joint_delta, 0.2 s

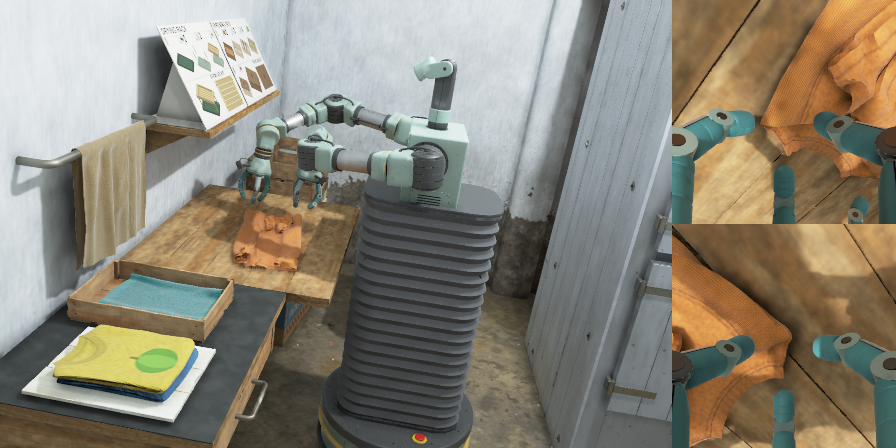R joints 99 26 -118 74 -96 70 -85, 626 -167 864, 14 11 -98, 34 -94 -6, 52, tips 0 -34 147, 29 17 146, -29 17 147. L joints 84 -16 -92 74 -144 116 123, 449 -170 870, 15 10 -98, 31 94 15, 52, tips 0 34 146, 29 -17 147, -29 -17 147. Torso joints 330. Base. Camera 106 1920 1593, 9 -93 -35, -98 -14 11

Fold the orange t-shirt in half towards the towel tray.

R485490501458521510354499t500500500i500500500m500500500 L493462480438509475537500t500500500i500500500m500500500 B500500500
